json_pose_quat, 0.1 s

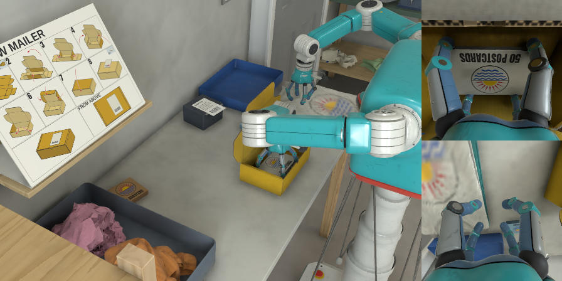R 424 -243 932, -1 0 -100, 79 62 0, 50, tips 0 -32 123, 32 0 123, 0 32 123, -32 0 123. L 384 56 824, 2 3 -100, -68 73 1, 124, tips 0 76 122, 78 0 119, 0 -62 124, -64 0 124. Base. Camera -57 1286 1868, 40 -70 -59, -86 -50 1
{"right": {"position": [0.424, -0.243, 0.932], "rotation": [0.005, -0.438, -0.899, 0.000], "gripper": 0.050, "thumb": [0.000, -0.032, 0.123], "index": [0.032, 0.000, 0.123], "middle": [0.000, 0.032, 0.123], "ring": [-0.032, 0.000, 0.123]}, "left": {"position": [0.384, 0.056, 0.824], "rotation": [0.013, -0.368, 0.930, 0.009], "gripper": 0.124, "thumb": [0.000, 0.076, 0.122], "index": [0.078, 0.000, 0.119], "middle": [0.000, -0.062, 0.124], "ring": [-0.064, 0.000, 0.124]}, "base": [0.000, 0.000, 0.000]}

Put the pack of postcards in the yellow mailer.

{"right": {"thumb": [0.000, -0.031, 0.123]}, "left": {"position": [0.384, 0.056, 0.816], "rotation": [0.014, -0.368, 0.930, 0.008], "gripper": 0.109, "thumb": [-0.001, 0.062, 0.126], "index": [0.063, -0.003, 0.124], "middle": [-0.004, -0.036, 0.124], "ring": [-0.040, -0.003, 0.127]}}
